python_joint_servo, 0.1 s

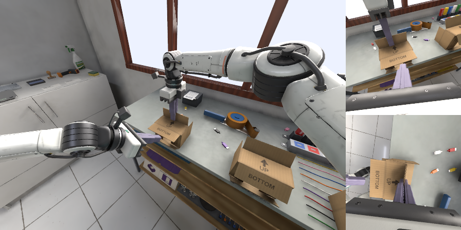R joints 108 2 -120 47 -57 82 -11, 595 -67 123, 1 -1 -100, 76 -65 1, 2. L joints 90 49 -99 126 -126 40 41, 473 17 114, 47 -61 -64, -79 -61 0, 0. Torso joints 318. Base. Head -7 38. Camera 155 -10 480, 78 -9 -61, -12 -99 0
right.servo_j([1.887, 0.040, -2.093, 0.828, -1.002, 1.439, -0.195])
right.gripper.move(0.002)
left.servo_j([1.568, 0.848, -1.723, 2.195, -2.198, 0.691, 0.716])
left.gripper.move(0.000)
torso.move(0.318)
base.move(0.000, 0.000, 0.000)
head.move(-0.120, 0.661)

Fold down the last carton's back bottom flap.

right.servo_j([1.878, 0.045, -2.094, 0.838, -1.001, 1.428, -0.193])
right.gripper.move(0.000)
left.servo_j([1.619, 0.839, -1.699, 2.187, -2.102, 0.715, 0.680])
left.gripper.move(0.001)
